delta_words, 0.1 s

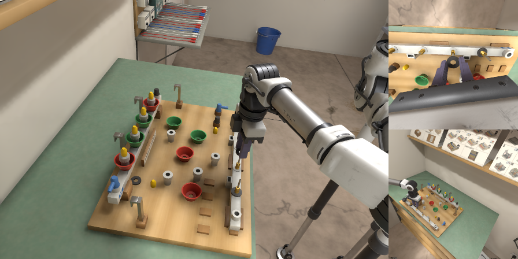R 178 527 558, 0 100 0, 12 0 -99, 27. Base. Camera 652, 6 64 77, 100 -9 0

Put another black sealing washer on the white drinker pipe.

R down 9 close 9
